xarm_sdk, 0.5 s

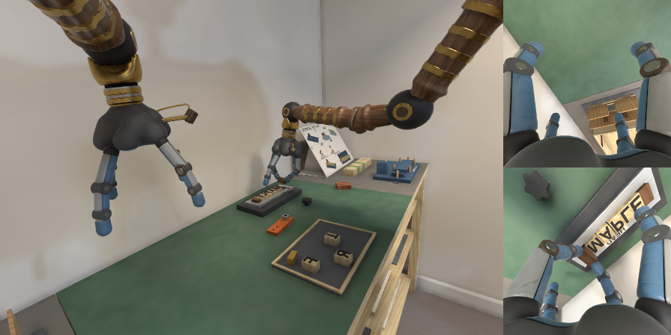R 755 -445 89, 19 7 -98, 96 -23 17, 30, tips 0 -25 177, 115 0 177, 0 25 178, -116 0 177. L 760 192 248, 4 -8 -100, -98 -18 -2, 195, tips 0 110 179, 110 0 179, 0 -110 179, -110 0 179. Base. Camera 343 473 401, 51 -83 -25, -86 -50 -10
right.set_servo_cartesian([754.5, -445.2, 89.1, 170.2, -6.2, 77.7])
right.set_gripper_position(131)
right.move_thumb(0.0, -24.9, 177.5)
right.move_index(115.0, 0.0, 177.1)
right.move_middle(0.4, 24.9, 177.7)
right.move_ring(-115.5, 0.0, 177.2)
left.set_servo_cartesian([760.3, 192.5, 248.5, -178.7, -4.8, -79.6])
left.set_gripper_position(850)
left.move_thumb(0.0, 109.8, 178.8)
left.move_index(109.8, 0.0, 178.8)
left.move_middle(0.0, -109.8, 178.8)
left.move_ring(-109.8, 0.0, 178.8)
base.move(0.0, 0.0, 0.0)

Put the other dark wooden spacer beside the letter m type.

right.set_servo_cartesian([766.6, -456.4, 64.4, 174.8, -6.7, 77.2])
right.set_gripper_position(66)
right.move_thumb(0.0, -12.4, 170.7)
right.move_index(115.8, 0.0, 177.0)
right.move_middle(0.3, 5.0, 167.0)
right.move_ring(-116.1, 0.0, 176.9)
left.set_servo_cartesian([759.9, 192.3, 248.6, -178.7, -4.9, -79.6])
base.move(0.1, -0.1, 0.0)
